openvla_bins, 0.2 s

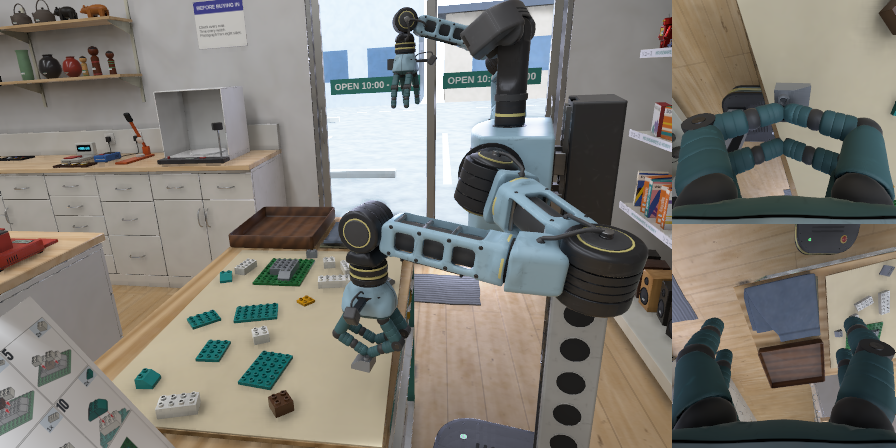R 207 -362 1357, 6 95 31, -39 31 -87, 112, tips 19 -66 131, 19 66 131, -19 66 131, -19 -66 131. L 59 213 752, 6 95 31, -92 -7 39, 0, tips 19 6 109, 19 -7 109, -19 -6 108, -19 5 107. Base. Camera 518, -6 -95 -31

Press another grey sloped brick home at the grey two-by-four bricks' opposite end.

128 128 128 128 128 128 255 128 128 128 128 128 128 128 128 128 128 128 128 128 128 128 128 128 128 0 128 128 128 128 128 128 128 128 128 128 128 128 129 130 117
